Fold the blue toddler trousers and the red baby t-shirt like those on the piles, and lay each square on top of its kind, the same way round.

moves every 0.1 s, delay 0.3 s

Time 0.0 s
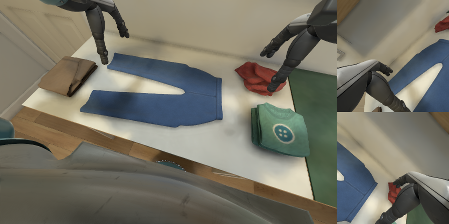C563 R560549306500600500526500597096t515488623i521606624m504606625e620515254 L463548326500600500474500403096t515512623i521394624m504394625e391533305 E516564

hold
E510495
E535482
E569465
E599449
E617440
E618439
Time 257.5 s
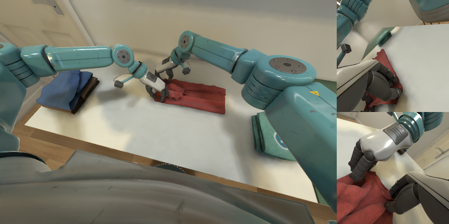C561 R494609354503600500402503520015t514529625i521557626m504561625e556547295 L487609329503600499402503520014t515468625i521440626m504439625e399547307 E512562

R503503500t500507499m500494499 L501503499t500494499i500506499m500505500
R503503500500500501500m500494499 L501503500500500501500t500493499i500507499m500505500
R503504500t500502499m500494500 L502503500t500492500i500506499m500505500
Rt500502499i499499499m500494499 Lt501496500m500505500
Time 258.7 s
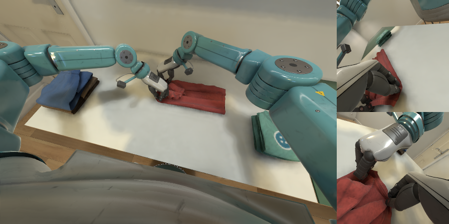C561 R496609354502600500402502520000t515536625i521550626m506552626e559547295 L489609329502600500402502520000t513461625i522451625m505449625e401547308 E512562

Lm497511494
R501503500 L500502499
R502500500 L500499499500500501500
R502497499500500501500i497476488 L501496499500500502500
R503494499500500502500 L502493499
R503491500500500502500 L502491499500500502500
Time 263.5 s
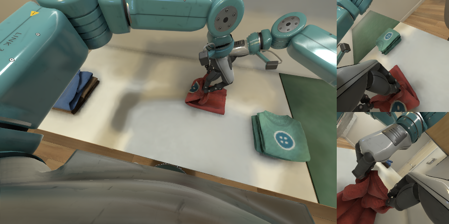C561 R543582345469595506407468519000t514536625i521550625m501552626e609545276 L535582319469595507407468519000t512459625i521455624m507448625e457525318 E512562

R518514497500500503500e505510493 L518514498501500503500e522517493
R518516496501500503500 L519515497501500503500
R518517496501500503500 L518517496501500503500
R516517495501500503500 L516518495501500503500e522517490
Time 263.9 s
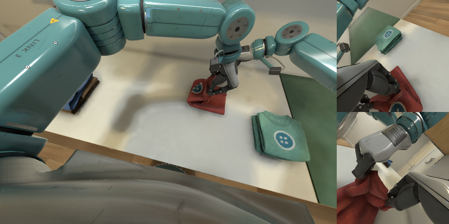C561 R549586344466594507408465519000t514536625i521550625m501552626e610547274 L542586319466594507408465519000t512459625i521455624m507448626e465527316 E512562

R514518494500500503500 L515517494501500503500
R513516495500500502500 L512516494501500503500
R511514495500500502500 L510514495501500502500
R507512496 L508512495
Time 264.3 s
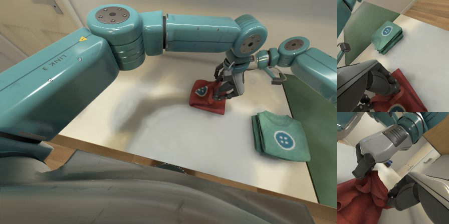C561 R556593342461592508410461518000t514536625i521550625m501552626e613552270 L549593317461592508410460518000t512459625i521455624m507448626e475534312 E512562

R506510496500500501500 L506510494500500501500
R504507497 L504508495501500502500e507510494
R503506497 L503506496e506510495
hold
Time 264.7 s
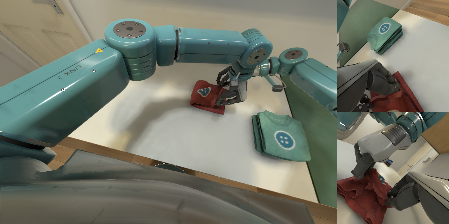C561 R560599341459591508411458519000t514536625i521549625m501551626e614556267 L553599315459591508411458518000t512459625i521455624m507448626e481538308 E512562

hold
R501500500
hold
hold
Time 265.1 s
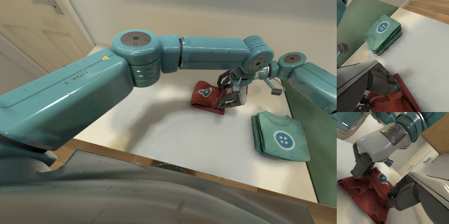C561 R561601340459591508411458518000t514536625i521549625m501551626e614557266 L554601314457590509412456518000t512459625i521455624m507448626e483541306 E512562

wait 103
Ri497477488
L501500499
hold
R501500500 L502501497
R502500500 L503501495
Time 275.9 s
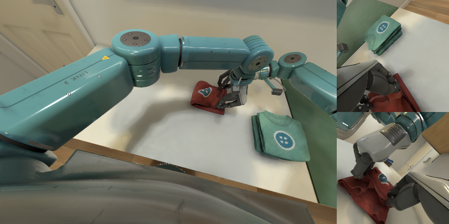C561 R561601340459591508411458518000t514537625i521549625m502550625e614557266 L554601314457590509412456518000t512459625i521455624m507448626e483541306 E512562

R502501500 L504501494
R502501499 L505501494
R502500499 L504501494
R502500500 L503500495
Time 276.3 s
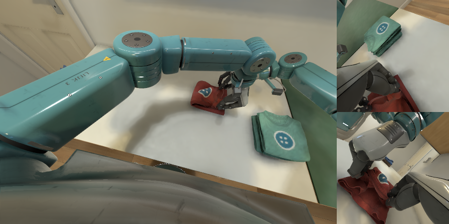C561 R561601340459591508411458518000t514537625i521549625m502550625e614557266 L555601312457590509412456518000t512459625i521455624m507448626e484541306 E512562

R502500500 L502500497
L502500499
L501500499
hold
